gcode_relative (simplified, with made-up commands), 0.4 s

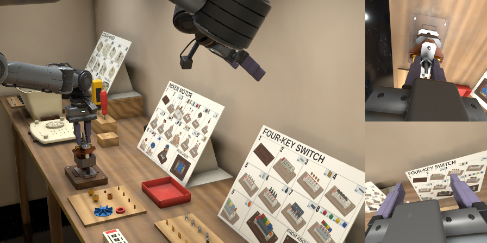R 471 -281 476, 74 -16 -65, -28 -95 -9, 94. L 369 349 145, 0 1 -100, 97 -26 0, 23. Base. Camera -417 -1061 720, 63 72 -31, 75 -66 0

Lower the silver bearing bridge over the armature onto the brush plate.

T2 G91 G1 X0.2 Y-0.5 Z-0.2 A0.2 B0.1 C0.0 S37.9
